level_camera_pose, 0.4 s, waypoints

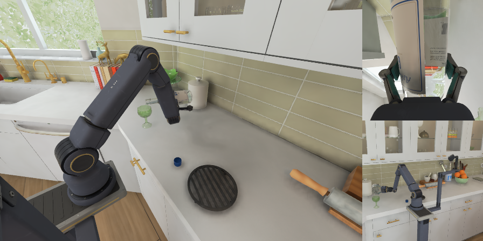R -54 369 789, -8 2 100, -6 100 -3, 80. Camera 512, 0 56 83, 100 0 0
R487592447492502600494600497080

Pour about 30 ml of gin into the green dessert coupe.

R487592447492502600494600497070
